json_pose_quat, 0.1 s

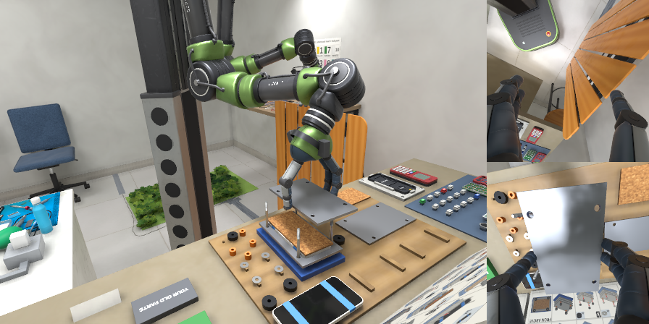R 377 -426 129, 0 0 -100, 78 63 0, 95, tips 0 -56 145, 12 56 147, -12 56 147. L 372 260 210, 1 0 -100, 38 92 0, 126, tips 0 75 145, 12 -74 147, -12 -74 147. Base. Camera 377 -976 429, -23 90 -37, 97 22 -7
{"right": {"position": [0.377, -0.426, 0.129], "rotation": [0.002, -0.430, -0.903, 0.001], "gripper": 0.095, "thumb": [0.000, -0.056, 0.145], "index": [0.012, 0.056, 0.147], "middle": [-0.012, 0.056, 0.147]}, "left": {"position": [0.372, 0.260, 0.210], "rotation": [0.002, 0.195, 0.981, 0.001], "gripper": 0.126, "thumb": [0.000, 0.075, 0.145], "index": [0.012, -0.074, 0.147], "middle": [-0.012, -0.074, 0.147]}, "base": [0.000, 0.000, 0.000]}

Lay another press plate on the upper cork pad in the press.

{"right": {"position": [0.373, -0.429, 0.130], "gripper": 0.080, "thumb": [0.000, -0.041, 0.146], "index": [0.012, 0.042, 0.148], "middle": [-0.012, 0.044, 0.148]}, "left": {"position": [0.372, 0.261, 0.210]}}
